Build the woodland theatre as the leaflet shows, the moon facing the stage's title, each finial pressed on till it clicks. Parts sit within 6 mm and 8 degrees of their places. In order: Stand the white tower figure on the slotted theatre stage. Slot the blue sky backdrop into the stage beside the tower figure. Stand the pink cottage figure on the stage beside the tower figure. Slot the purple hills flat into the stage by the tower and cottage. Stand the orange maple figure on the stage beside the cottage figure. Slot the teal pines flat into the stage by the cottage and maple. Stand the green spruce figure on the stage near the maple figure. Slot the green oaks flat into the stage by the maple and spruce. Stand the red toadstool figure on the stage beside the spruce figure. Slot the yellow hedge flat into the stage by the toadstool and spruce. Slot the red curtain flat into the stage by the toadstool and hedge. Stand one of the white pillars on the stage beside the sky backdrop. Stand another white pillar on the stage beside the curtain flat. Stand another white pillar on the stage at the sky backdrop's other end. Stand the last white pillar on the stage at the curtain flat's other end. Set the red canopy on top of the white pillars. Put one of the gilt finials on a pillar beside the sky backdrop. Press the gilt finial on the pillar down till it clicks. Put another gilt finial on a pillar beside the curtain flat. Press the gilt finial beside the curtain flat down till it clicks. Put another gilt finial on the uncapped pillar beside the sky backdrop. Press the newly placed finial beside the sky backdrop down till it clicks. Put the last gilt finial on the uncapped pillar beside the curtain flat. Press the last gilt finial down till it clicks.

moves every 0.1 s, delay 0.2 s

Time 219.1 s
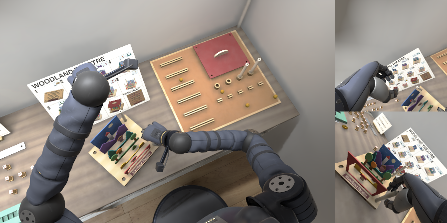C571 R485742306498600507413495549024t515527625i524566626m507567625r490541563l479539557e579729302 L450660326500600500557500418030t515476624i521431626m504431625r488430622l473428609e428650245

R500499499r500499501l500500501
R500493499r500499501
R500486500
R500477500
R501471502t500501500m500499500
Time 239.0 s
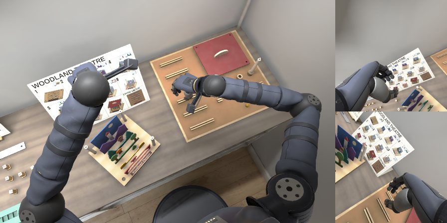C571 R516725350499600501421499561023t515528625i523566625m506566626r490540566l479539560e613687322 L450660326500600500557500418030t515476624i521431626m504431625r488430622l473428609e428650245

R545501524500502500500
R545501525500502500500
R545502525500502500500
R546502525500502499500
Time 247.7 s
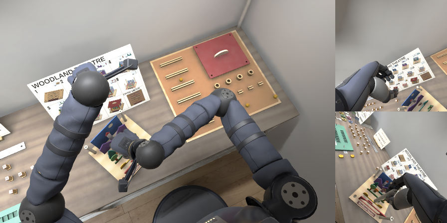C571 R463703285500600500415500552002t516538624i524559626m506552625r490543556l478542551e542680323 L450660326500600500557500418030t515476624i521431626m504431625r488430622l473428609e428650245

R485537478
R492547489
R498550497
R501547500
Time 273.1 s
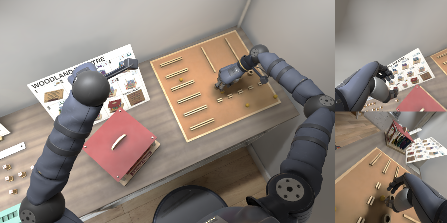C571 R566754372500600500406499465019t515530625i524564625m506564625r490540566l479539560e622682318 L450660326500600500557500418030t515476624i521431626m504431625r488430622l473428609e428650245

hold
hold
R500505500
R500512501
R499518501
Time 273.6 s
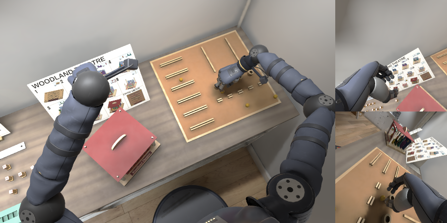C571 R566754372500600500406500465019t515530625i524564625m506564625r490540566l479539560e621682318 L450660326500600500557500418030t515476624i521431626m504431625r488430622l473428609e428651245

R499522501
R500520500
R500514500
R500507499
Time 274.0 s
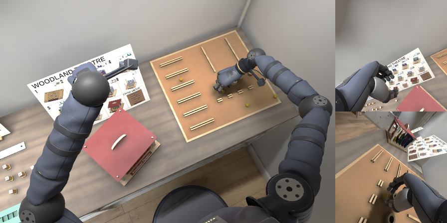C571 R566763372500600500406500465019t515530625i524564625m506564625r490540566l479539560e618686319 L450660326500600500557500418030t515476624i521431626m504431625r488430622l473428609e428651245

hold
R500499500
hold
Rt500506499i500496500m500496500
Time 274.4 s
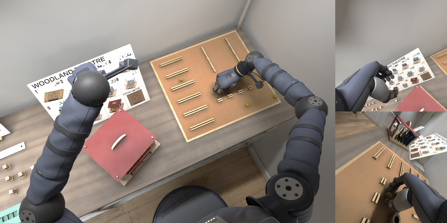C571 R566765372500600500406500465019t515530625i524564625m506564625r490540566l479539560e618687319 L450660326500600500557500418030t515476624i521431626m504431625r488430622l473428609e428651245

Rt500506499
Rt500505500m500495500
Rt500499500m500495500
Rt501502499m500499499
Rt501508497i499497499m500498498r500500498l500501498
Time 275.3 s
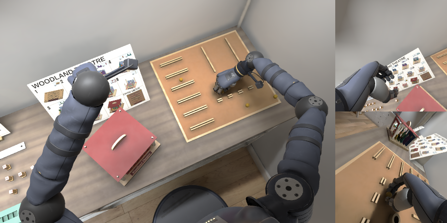C571 R566765372500600500406500465011t515534624i523561625m506560625r490540564l479539558e618687319 L450660326500600500557500418030t515476624i521431626m504431625r488430622l473428609e428651245

hold
Rt501507498r500500497l500500498
Rt501508498m500496499l500500498
R500496500i499496499r500501497l500500498
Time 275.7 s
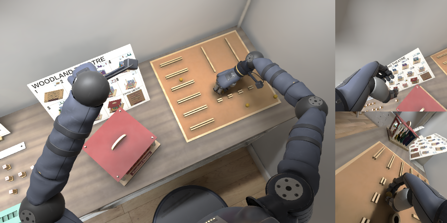C571 R566765372500600500406500465011t515535624i524561625m506560625r490540561l479539555e618687319 L450660326500600500557500418030t515476624i521431626m504431625r488430622l473428609e428651245

R500489500l500501498
R497479499501501500500t501509497i499495498m499495498
R492470497r499501498
R480470493500503500500t501510497l500501499
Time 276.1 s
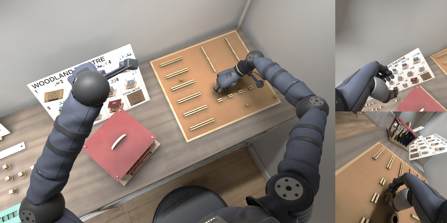C571 R566763372500600500406500465011t515535624i524561625m507560625r490541558l479539553e618686319 L450660326500600500557500418030t515476624i521431626m504431625r488430622l473428609e428651245

R463477488499507500500
R453485484499508499500i499494498r500502499l500501499e498494502
R449487484500508500500e493494506
R449487484500509500500
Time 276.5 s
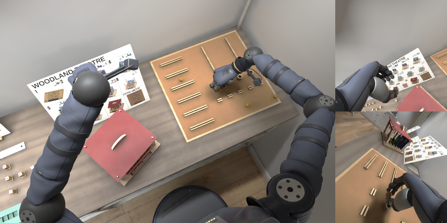C571 R554751368500600500404500472009t515535624i524561625m506559625r490542556l478541551e621681319 L450660326500600500557500418030t515476624i521431626m504431625r488430622l473428609e428650245

R450487483500509500500
R450487483500509501500
R450487484500509501500
R450486484500509500500
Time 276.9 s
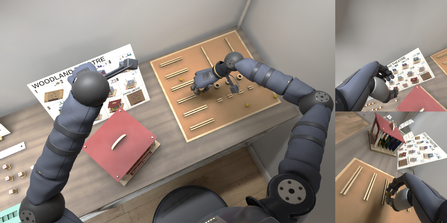C571 R532745361501600500401501485009t515535624i524561625m506559625r490543556l478542551e615680322 L450660326500600500557500418030t515476624i521431626m504431625r488430622l473428609e428651245

R450487483500509500500e474496512
R449487483500509500500e471495512
R450486484500509500500e467496512
R450487484500509501500e464496511
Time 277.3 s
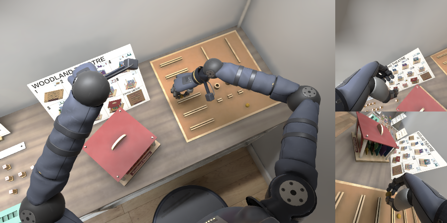C571 R510739354501600500400501498009t515535624i524561625m506559625r490543556l478542551e604679327 L450660326500600500557500418030t515476624i521431626m504431625r488430622l473428609e428650245

R450487484500509501500
R450487483500509500500
R450486483500509500500
R450487483500509500500t500510497
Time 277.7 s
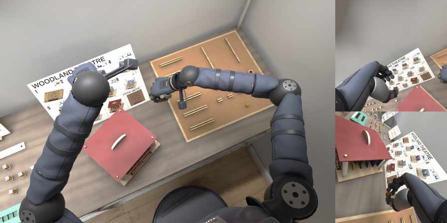C571 R487734347500600500401500512009t515535624i524561625m506559625r490543556l478542551e587678331 L450660326500600500557500418030t515476624i521431626m504431625r488430622l473428609e428650245

R450487484501509500500
R452487484501509501500e453494497
R455487485500508501500e456492495
R464490488500507500500t500508498i499494499m500497499e463493494
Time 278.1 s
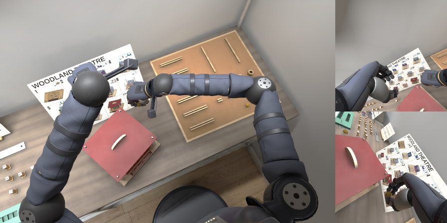C571 R465728339501600500403501525009t515535624i524561625m506559625r490543556l478542551e566676331 L450660326500600500557500418030t515476624i521431626m504431625r488430622l473428609e428650245

R476494492500505500500t500506498i499495499
R487496496
Rt501507498
hold
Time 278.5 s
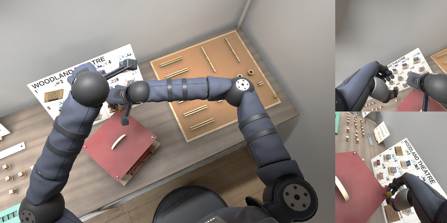C571 R452724335501600500406501533010t514535624i524561625m506559625r490543556l478542551e555674329 L450660326500600500557500418030t515476624i521431626m504431625r488430622l473428609e428651245

hold
R500500500
hold
hold
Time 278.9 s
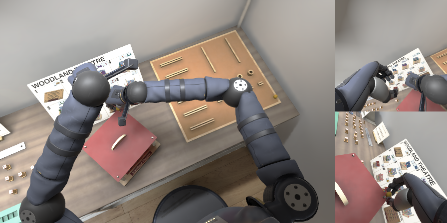C571 R451724335500600500406500534010t514535624i524561625m506559625r490543556l478542551e554674329 L450660326500600500557500418030t515476624i521431626m504431625r488430622l473428609e428651245

hold
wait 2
R500504500499500500500
R500508501497500500500
R501510501496500500500
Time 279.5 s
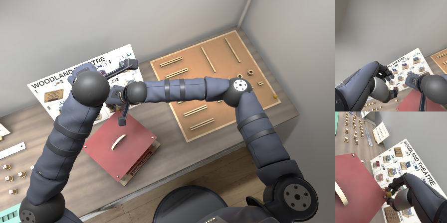C571 R451724335500600500406500534010t514535624i524561625m506559625r490543556l478542551e554674329 L450660326500600500557500418030t515476624i521431626m504431625r488430622l473428609e428651245

R501509501496500500500
R501506501
R500503500
R500502500
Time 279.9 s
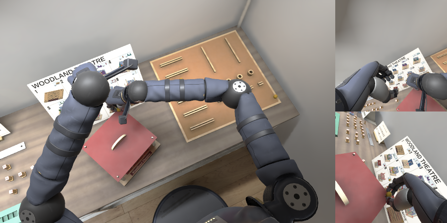C571 R451728335500600495406502534010t514535624i524561625m506559625r490543556l478542551e554676329 L450660326500600500557500418030t515476624i521431626m504431625r488430622l473428609e428651245

R500502500
R500503500
R500503500
R500503500
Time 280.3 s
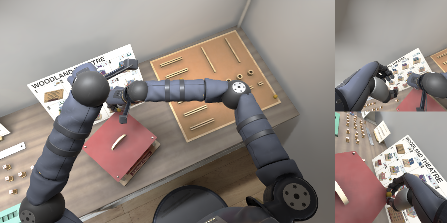C571 R451729335500600495406502534010t514535624i524561625m506559625r490543556l478542551e554677328 L450660326500600500557500418030t515476624i521431626m504431625r488430622l473428609e428651245

R500502500
Rt502507498m501498499
R501501500
hold
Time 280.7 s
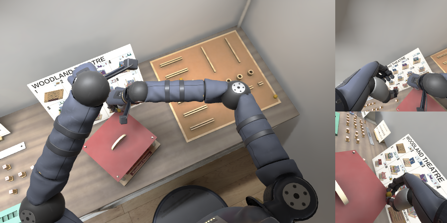C571 R451730335500600495406502534010t514535624i524561625m506559625r490543556l478542551e554678328 L450660326500600500557500418030t515476624i521431626m504431625r488430622l473428609e428651245

hold
hold
Rt501504499i499497499m500499500
Rt499500500i500499500m499500500
Rt500498500i500502500m500502500
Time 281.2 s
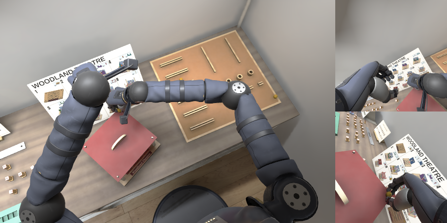C571 R451730335500600495406502534010t515535624i524561625m507559625r490543556l478542551e554678328 L450660326500600500557500418030t515476624i521431626m504431625r488430622l473428609e428651245

Rt500497500i500503500m500503500
Rt500497500i500503500m501504500
hold
Rt500498500m500502500r500498504l500499503
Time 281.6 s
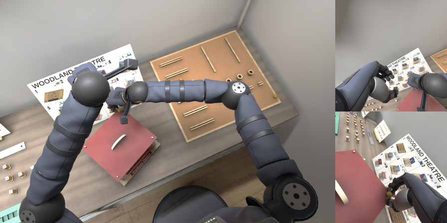C571 R451731335500600495406502534015t515532624i524563625m506561625r490543556l478542551e554678328 L450660326500600500557500418030t515476624i521431626m504431625r488430622l473428609e428651245

Rr500499503
R499496499m500501500r500498507l501498506
R499491499502500500500t501499500r500500504l500499504
R500488499504500500500t501502500i500499500m500499500r500498506l501499505
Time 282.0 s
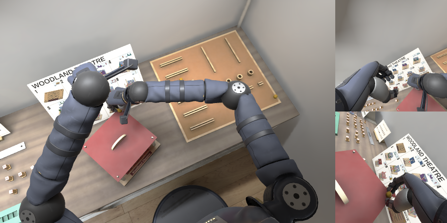C571 R451730335500600495406502534019t514530624i524564625m507564625r490542560l478540554e554678328 L450660326500600500557500418030t515476624i521431626m504431625r488430622l473428609e428651245

R500488500504500500500t501506498i499497499m499497499r500499503l501500502
R500492500503500500500t500501500i500499500m499500500r500499503l501500503
R500496499t500504499i499497499m500498499r500500501l500500501
Rt500507498i500496499m500497499r500500497l500500498
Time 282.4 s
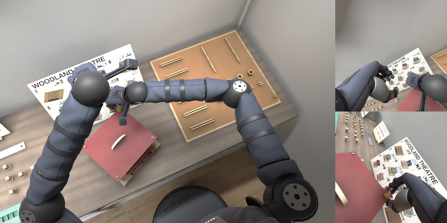C571 R451726335500600499406500534014t515533623i524562625m506563624r490540565l479539558e554676329 L450660326500600500557500418030t515476624i521431626m504431625r488430622l473428609e428651245

Rt501510498i499495499m500495499r500500497
Rt500496501i501502501m500501501r500500501l500500501
Rt500501500i500499500m500499500r500500502l500500502
Rt499497502i501499501m500498501r500500503
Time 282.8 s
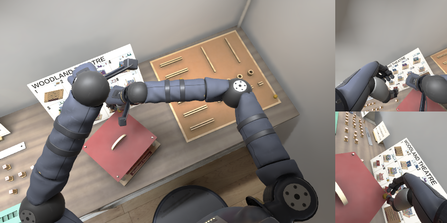C571 R451725335500600500406500534004t516540622i523558624m506559624r490540563l479539557e554675329 L450660326500600500557500418030t515476624i521431626m504431625r488430622l473428609e428651245

Rm500497501
Ri500498501m500497501
Rt501505499i499497499m500498499
Rt502520492i498490496m500491495r500500497l501500498
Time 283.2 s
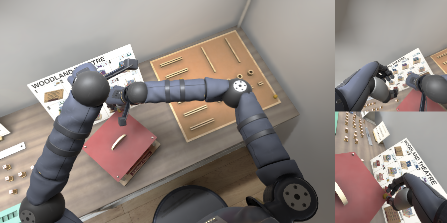C571 R451725335500600500406500534006t515537624i524558625m506558625r490540566l478539559e554675329 L450660326500600500557500418030t515476624i521431626m504431625r488430622l473428609e428651245

Rt500503499i500498499m500498499r499500500l501500500
Rt501509496i499495498m500495498r500500498l500500499
Rt501500500i500499500m500500501r500500497l501500497
Rt500495502i500501501m500502502r500500497l501500497
Rm500503502r500500497
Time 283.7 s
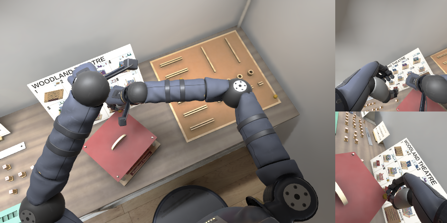C571 R451725335500600500406500534000t516544622i523554624m506554623r490540565l479539559e554675329 L450660326500600500557500418030t515476624i521431626m504431625r488430622l473428609e428651245

Rt499494502i500502501r500500503l500500503
R500502500t500506498i500497499m500496498r500501502l500500502
R500505500t500501500i500499500m500499500r500501504l500500503
R500508500t501508498i499496499m500496499r500501499l500500499
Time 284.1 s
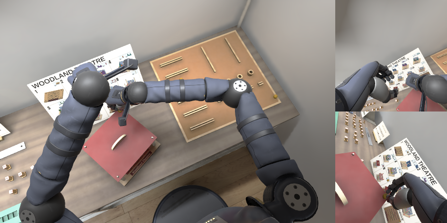C571 R451725335500600500406500534001t515539623i523555625m506556625r490540562l479539556e554675329 L450660326500600500557500418030t515476624i521431626m504431625r488430622l473428609e428651245

R500507500t501510496i499495498m499495498r500500497l500500497
R500506500t500495502i501502501m500503502r500500501l500500501
Rt499494502i501503501m500505502l500500502
Rt499492503r500500502l500500502
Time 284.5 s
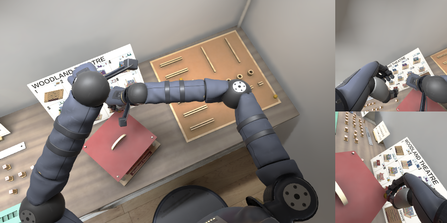C571 R451727335500600500406500534000t516543622i523554625m506552623r490541563l479539556e554676328 L450660326500600500557500418030t515476624i521431626m504431625r488430622l473428609e428651245

Rt500496501m501499501r500500501l500500501
Rt501508498i499496499m500498500
Rt502521492i498490496m500493497r500500498l500500499
R501503500t501516495i498492497m499497498r500500497l501500497
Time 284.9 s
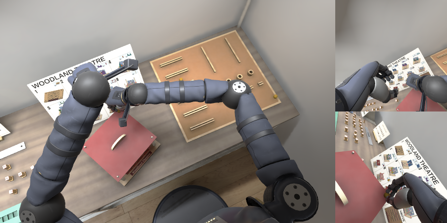C571 R451728335500600500406500534004t515536625i524556626m506553624r490540565l479539559e554677328 L450660326500600500557500418030t515476624i521431626m504431625r488430622l473428609e428651245

R501505500t502506498i498494498m500500499
R501509501t503502500m500501500
R501511501
R502514501e500501500
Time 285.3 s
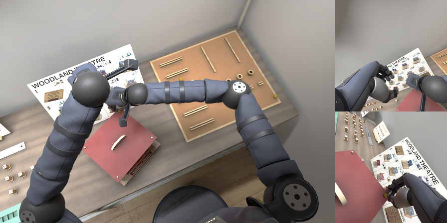C571 R451728335500600500406499534000t513543623i524555625m506552624r490540563l479539557e554677328 L450660326500600500557500418030t515476624i521431626m504431625r488430622l473428609e428651245

R502517501e500502500
R502516502t503504499i500497499m500499500l500500501e500506499
hold
hold
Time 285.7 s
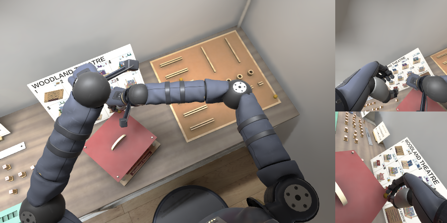C571 R450728335498600501406498533000t513542623i523555625m506553624r490540563l479539556e554676329 L450659325500600500557500418030t515476624i521431626m504431625r488430622l473428609e428651245

hold
hold
R502510500
R502505500
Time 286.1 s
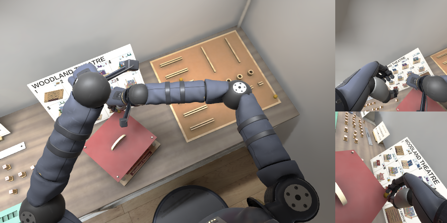C571 R450728335498600501406498534000t513541623i525556625m506552624r490540563l479539557e554677328 L450659325500600500557500418030t515476624i521431626m504431625r488430622l473428609e428651245

R501500501
R500497500t502504499i499497499
R500497499t500501500i500499500
R500498499t499499500i500501500m500501500
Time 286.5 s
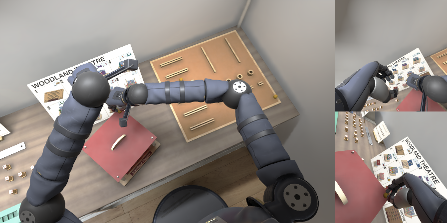C571 R451728335500600500406500534000t513541624i525556625m506552624r490540563l479539557e554676329 L450660326500600500557500418030t515476624i521431626m504431625r488430622l473428609e428651245

Rt499497500i500503500m500502500
Rt499496500i500505500m500504500
Rt500492500i500507500m500508500r500500501l500500501
Rt501493500i500505500m500508501r500500502l500500502
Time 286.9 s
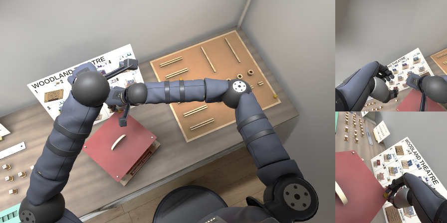C571 R451727335500600500406500534000t513540624i524557625m506553624r490540563l479539557e554676329 L450660326500600500557500418030t515476624i521431626m504431625r488430622l473428609e428650245

Rt502494500
Rr500500502
Ri499500500l500500501
hold
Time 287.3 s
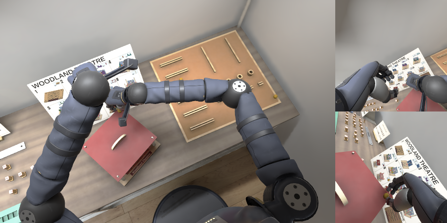C571 R451727335500600500406500534014t514533624i524563625m506561625r490540564l479539559e554676329 L450660326500600500557500418030t515476624i521431626m504431625r488430622l473428609e428650245

R500503500
R500506500
R500508499
R500508499
